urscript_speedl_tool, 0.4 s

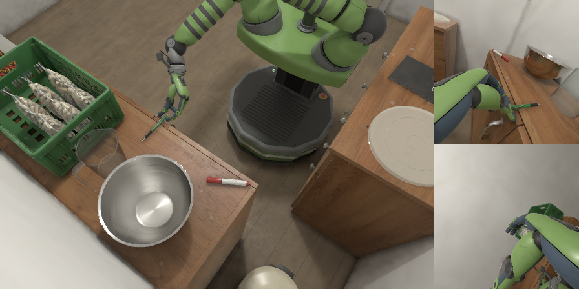R -146 455 854, 14 3 -99, -99 4 -14, 118, tips 15 -28 141, 23 110 144, 6 110 144. L -200 886 588, -53 59 -62, -76 0 65, 8, tips 16 -23 147, 15 -60 144, 6 -33 81. Camera 1696, -1 88 47, 100 1 0

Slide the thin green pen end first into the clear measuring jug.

speedl(in_tool([0.000, 0.000, 0.000, 0.00, 0.00, 0.00]), a=5) # right
rq_move(0) # right
set_thumb([0.000, 0.000, 0.000]) # right
set_index([0.000, 0.000, 0.000]) # right
set_middle([0.000, 0.000, 0.000]) # right
speedl(in_tool([-0.004, -0.005, 0.002, 0.04, -0.23, -0.05]), a=5) # left
rq_move(239) # left
set_thumb([0.001, 0.001, -0.002]) # left
set_index([0.000, 0.000, 0.000]) # left
set_middle([0.000, -0.001, 0.003]) # left
